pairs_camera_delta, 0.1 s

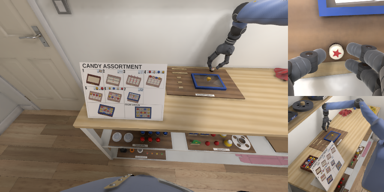R 553 -235 875, -8 66 75, -98 -19 6, 33, tips 0 -28 177, 15 27 178, -15 27 179. Base. Camera 554, -1 -67 -75

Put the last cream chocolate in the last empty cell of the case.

position x=+0 y=+9 z=+10 rotation rx=+0.0 ry=+0.0 rz=-0.6 grip=+1 thumb thumb_x=+0 thumb_y=+0 thumb_z=+0 index index_x=+0 index_y=+0 index_z=+0 middle middle_x=+0 middle_y=+0 middle_z=+0 | base forward=+0 left=+0 turn_left=+0.0
